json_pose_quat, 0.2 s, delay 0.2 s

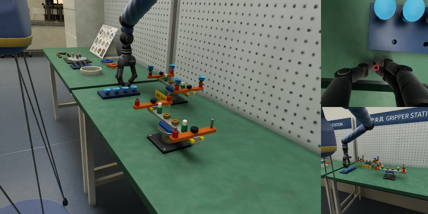R 649 233 24, 1 -1 -100, -100 -3 -1, 4, tips 0 -14 177, 15 11 178, -15 14 179. Base. Camera 152 -1046 446, 46 80 -38, 88 -48 6
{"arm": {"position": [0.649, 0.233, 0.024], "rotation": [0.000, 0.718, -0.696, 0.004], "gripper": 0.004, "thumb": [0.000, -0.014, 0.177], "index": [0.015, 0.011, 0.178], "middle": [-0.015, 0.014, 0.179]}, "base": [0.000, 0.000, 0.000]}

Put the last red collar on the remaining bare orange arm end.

{"arm": {"position": [0.650, 0.191, 0.083], "gripper": 0.000, "thumb": [0.000, -0.007, 0.174], "index": [0.015, 0.007, 0.177], "middle": [-0.015, 0.007, 0.176]}}
